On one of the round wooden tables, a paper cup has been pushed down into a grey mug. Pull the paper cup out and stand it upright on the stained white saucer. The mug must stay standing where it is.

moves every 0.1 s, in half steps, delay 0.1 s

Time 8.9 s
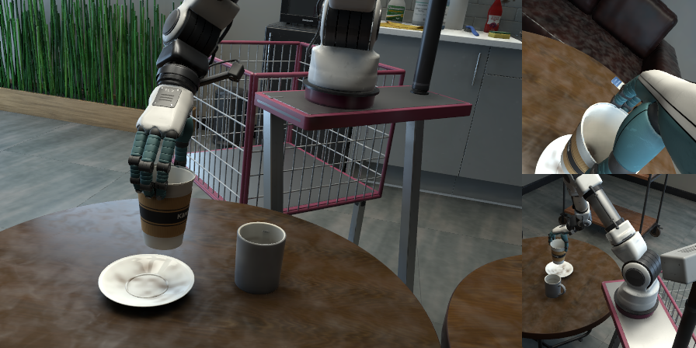C522 R472582425499600493480493402075t516502625i521591626m504593625r488588621e527456463

R485548500500500500500
R496534500
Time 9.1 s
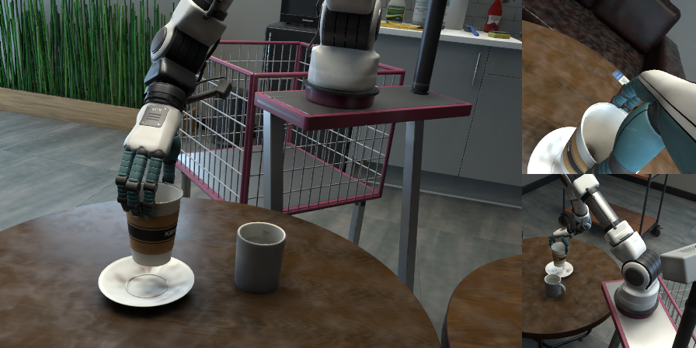C522 R469588424499600494480494402075t516502625i521591626m504593625r488588621e524461460

R499520502
R501506503
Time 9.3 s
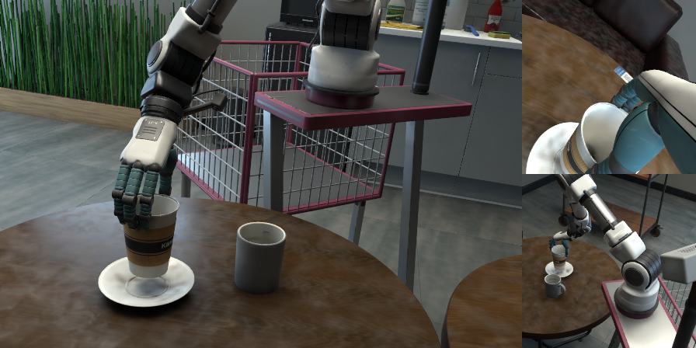C522 R469592424499600494480494402075t516502625i521591626m504593625r488588621e524463459

R501500503
Rt500506500m500497500
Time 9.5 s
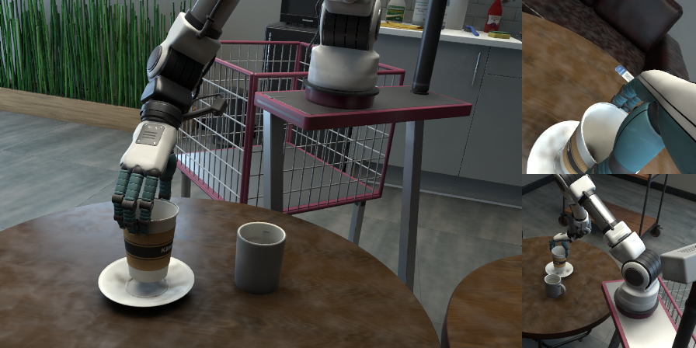C522 R469592424499600494480494402075t516502625i521591626m504592625r488588621e524463458

hold
R501498503i500497500r500498500
R499506502
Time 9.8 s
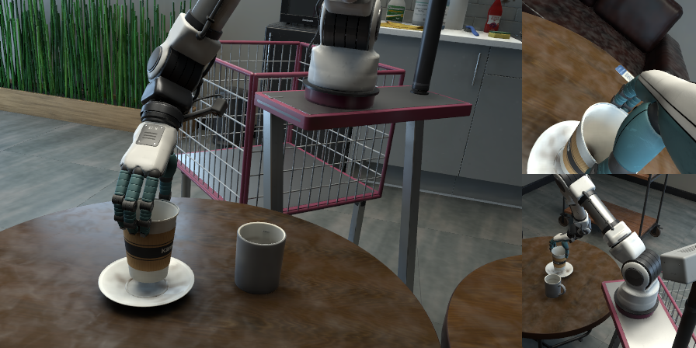C522 R469593424499600494480494402074t516502625i521591626m504592625r488588621e524463458

R498514504t500506500i500497500
R498518504
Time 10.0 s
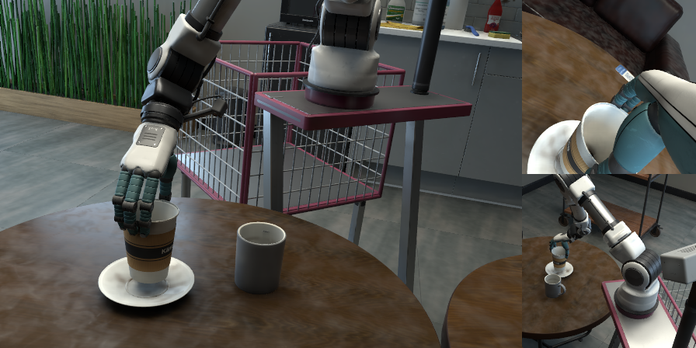C522 R469594424499600494480494402074t516502625i521591625m504592625r488588621e523465457

R501516503
R502514501
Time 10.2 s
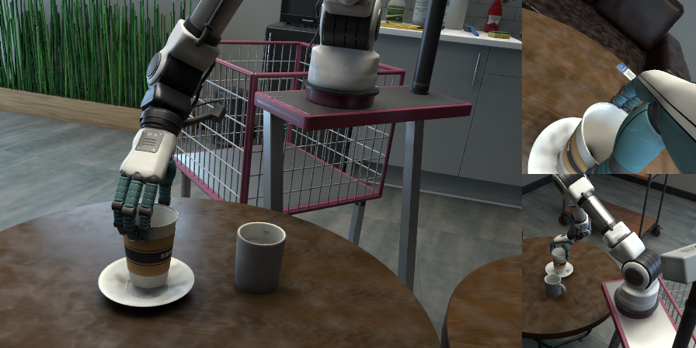C522 R468596424499600494480494402074t516503624i521591625m504592625r488588621e523467456

R500508500
R499502502
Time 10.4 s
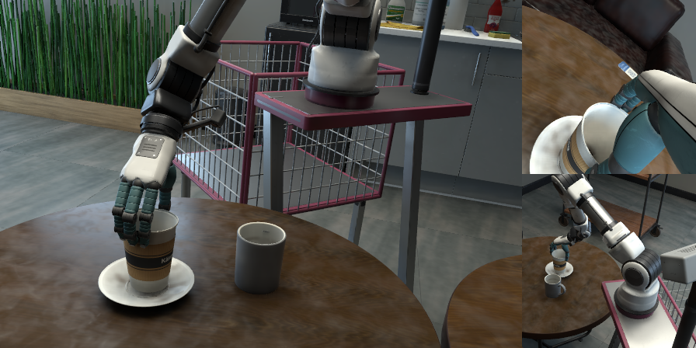C522 R469598424499600494480494402074t516503624i521591625m504592625r488588621e522468456

hold
hold
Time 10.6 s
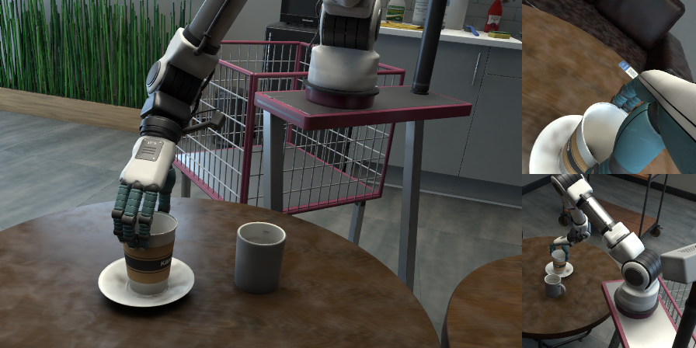C522 R468598424499600494480494402073t516503624i521591625m504592625r488588621e522468455

Rt499508500i500496500m500496500
Rt499506500i500497500m500497500
Rt500502500i500499500m500499500r500499500
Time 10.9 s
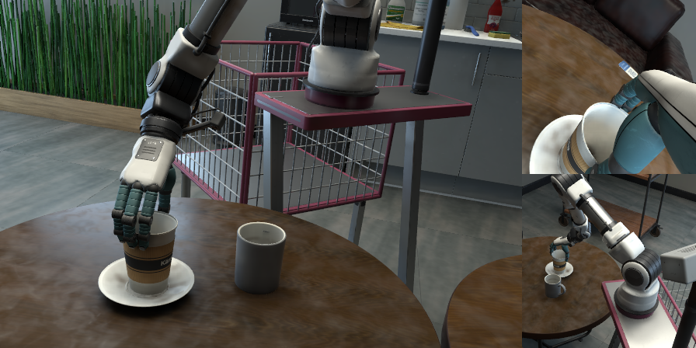C522 R468598424499600494480494402073t515503624i521590625m504591625r488588621e522468455

Rt500499500i500502500m500502500r500501500
Rt501497500i500504500m500504500r500504500
Rt500495500i500506500m500506500r500506500
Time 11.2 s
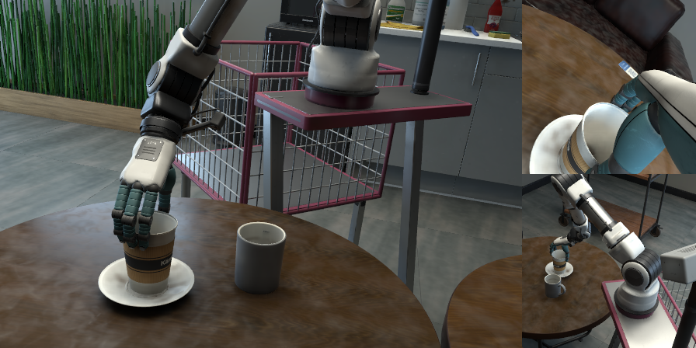C522 R468598424499600494480494402077t516501624i521592625m504593625r488589621e522468455

Rt500485498i500515498m500515499r500516500
Rt500483497i500516497m500516498r500517498
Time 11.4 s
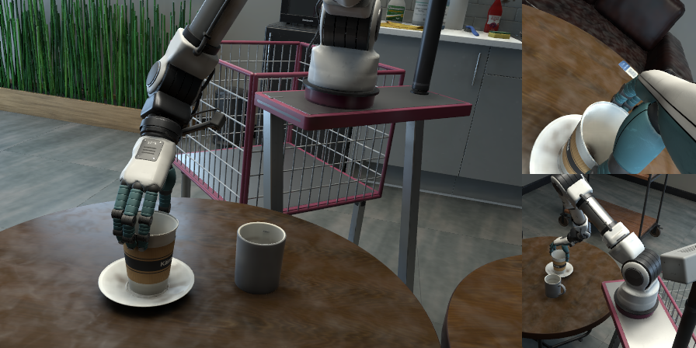C522 R468598424499600494480494402089t516496624i521599625m504599625r488596622e522468455

Rt500488497i500511497m500511498r500514498
Rr500508498
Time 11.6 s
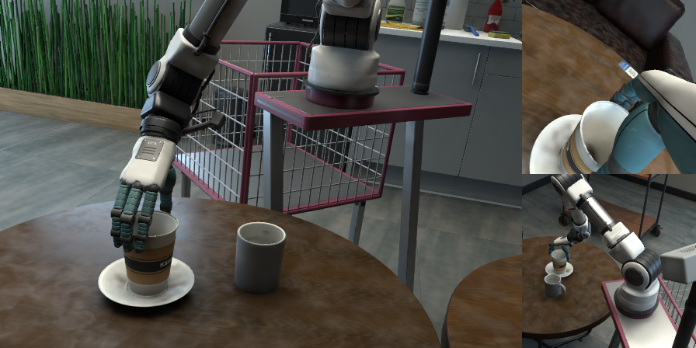C522 R468598424499600494480494402096t516485622i521609623m504610624r488607620e522468455

hold
R501494503
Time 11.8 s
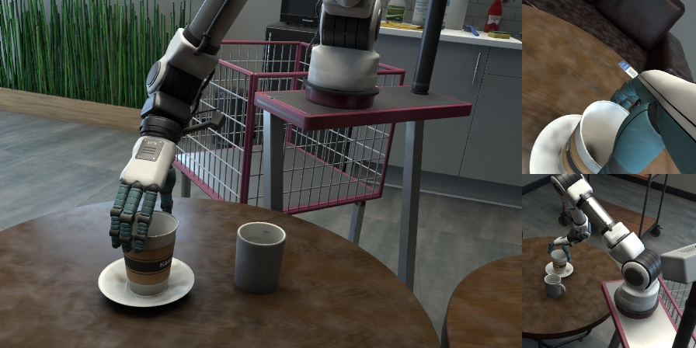C522 R468598424499600494480494402096t516484621i521610622m504610623r488611619e522468455

R501482503
R501464503
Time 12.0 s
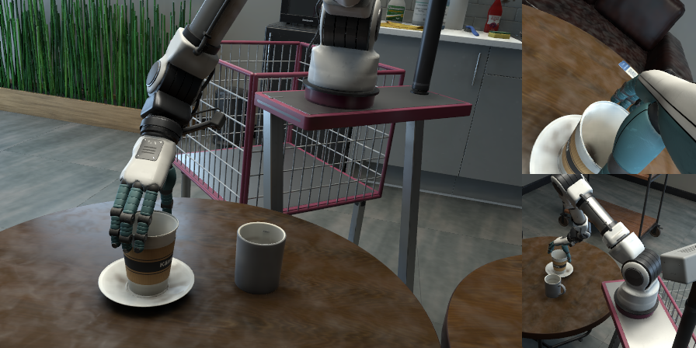C522 R469598424499600494480494402096t516484621i521610622m504610623r488611619e522468455

R501444503
R501430507
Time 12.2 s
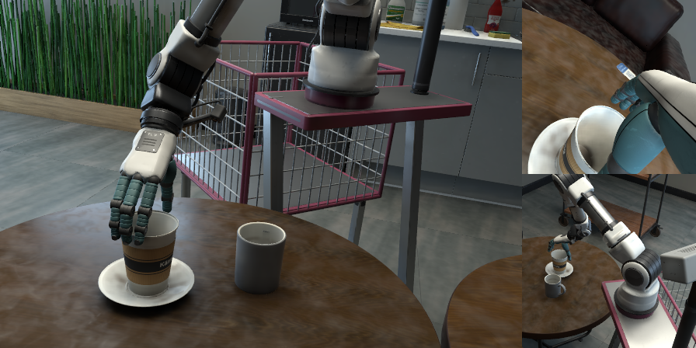C522 R468594424499600494480494402096t516484621i521610622m504610623r488611619e523466457

R504416521
R507412540e516426561
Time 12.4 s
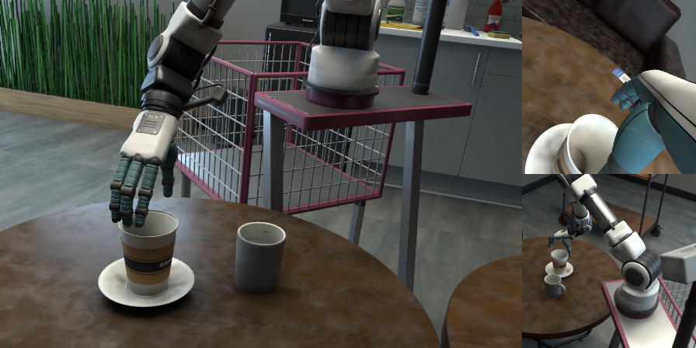C522 R469584426499600494480494402096t516484621i521610622m504610623r488611619e526456463

R511426552e511434558
R511448552
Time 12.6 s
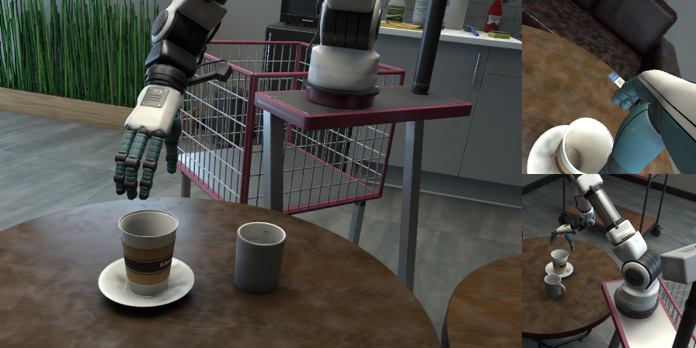C522 R470576431499600493480493402096t516484621i521610622m504610623r488611619e527449470

R508466542
R507476531
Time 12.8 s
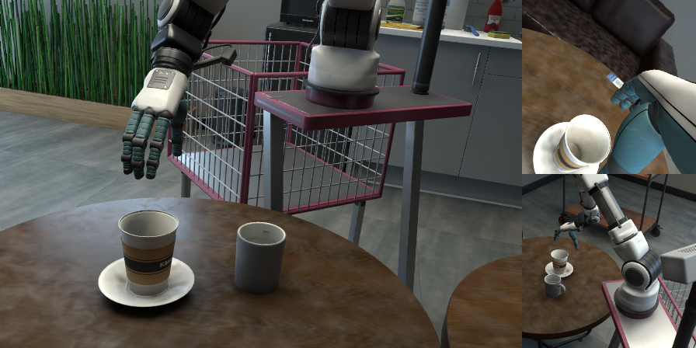C522 R471572436499600493480493402096t516484621i521610622m504610623r488611619e528445473

R506486518
R501492507
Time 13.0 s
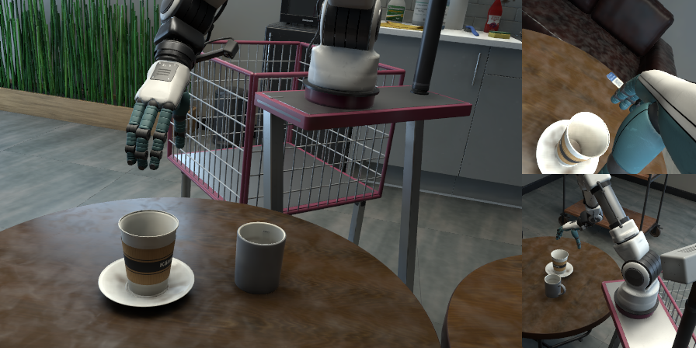C522 R471571438499600493480493402096t516484621i521610622m504610623r488611619e529444475

hold
hold
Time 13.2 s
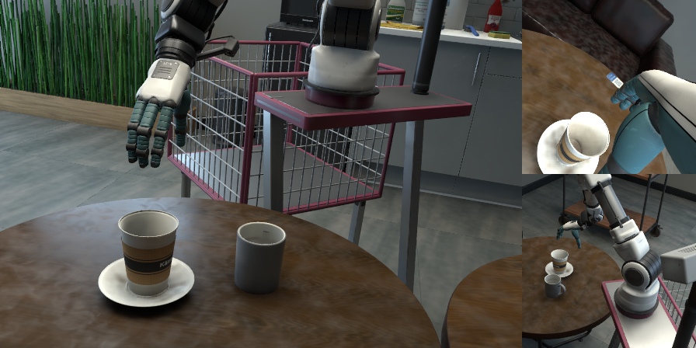C522 R471571438499600494480494402096t516484621i521610622m504610623r488611619e529443475

hold
hold
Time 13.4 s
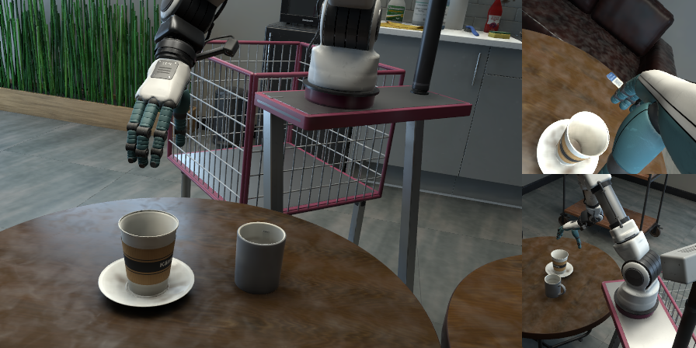C522 R471571438499600494480494402096t516484621i521610622m504610623r488611619e529443475

hold
hold
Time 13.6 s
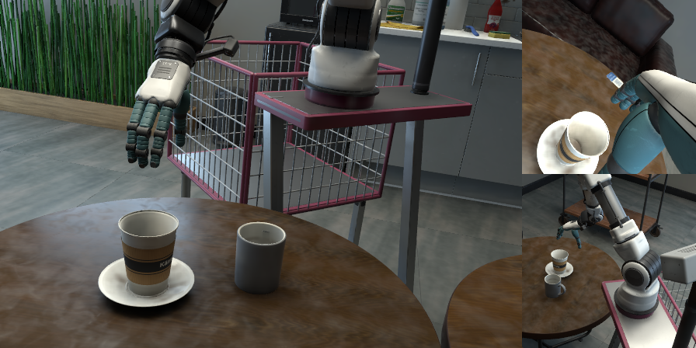C522 R471571438499600494480494402096t516484621i521610622m504610623r488611619e529443475

hold
hold
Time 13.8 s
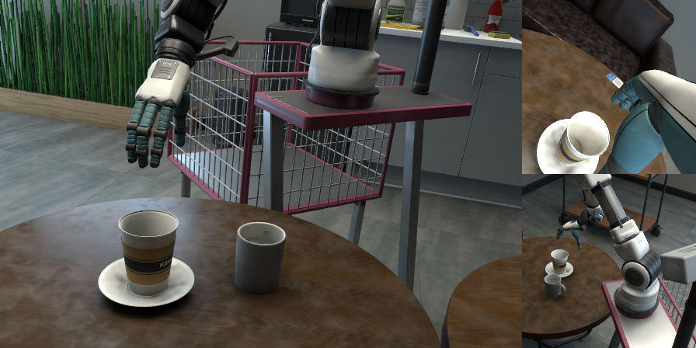C522 R471571438499600494480494402096t516484621i521610622m504610623r488611619e529443475

hold
hold
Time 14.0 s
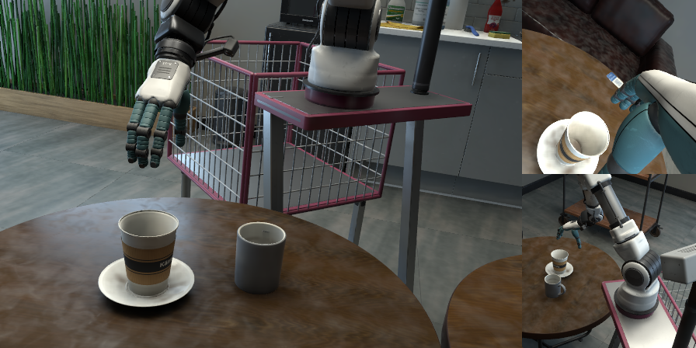C522 R471571438499600494480494402096t516484621i521610622m504610623r488611619e529443475

done
